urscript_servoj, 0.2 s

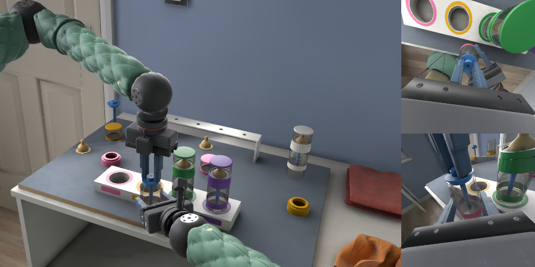R joints 86 56 -107 135 -16 -7 -89, 573 -1 74, 27 94 -22, 96 -27 0, 54. L joints 108 32 -99 124 -78 82 -66, 572 0 147, 0 0 -100, 41 -91 0, 21. Torso joints 489. Base. Camera 64 -633 675, 65 61 -45, 71 -70 6
servoj([1.5014, 0.9716, -1.8702, 2.3560, -0.2856, -0.1256, -1.5480]) # right
rq_move(129) # right
servoj([1.8772, 0.5581, -1.7203, 2.1661, -1.3554, 1.4385, -1.1470]) # left
rq_move(206) # left
set_torso([0.489])
set_base([0.000, 0.000, 0.0000])

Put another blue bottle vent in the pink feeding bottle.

servoj([1.5001, 0.9715, -1.8694, 2.3557, -0.2861, -0.1257, -1.5482]) # right
rq_move(140) # right
servoj([1.8680, 0.5581, -1.7261, 2.1695, -1.3694, 1.4330, -1.1433]) # left
rq_move(214) # left
set_base([0.000, 0.000, 0.0003])
